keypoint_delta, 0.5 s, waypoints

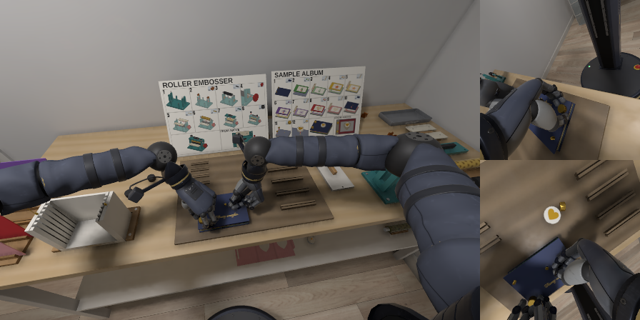R -21 527 318, -63 70 -33, 62 72 32, 0, tips 16 41 124, 24 50 125, 5 46 123, -9 41 61, -21 40 55. L -115 526 267, -1 100 1, -85 -2 53, 23, tips 15 -28 124, 24 -65 125, 6 -66 126, -10 -41 62, -21 -39 58. Base. Head -10 46. Camera 574, 0 72 70, 100 0 0

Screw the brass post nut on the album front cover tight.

R501502500499499499499500498t500504499i499498500m500504502r500500500l500500500 L499500500493500463511499535t500500500i500499500m500500500r500500503l500500502 B500500500
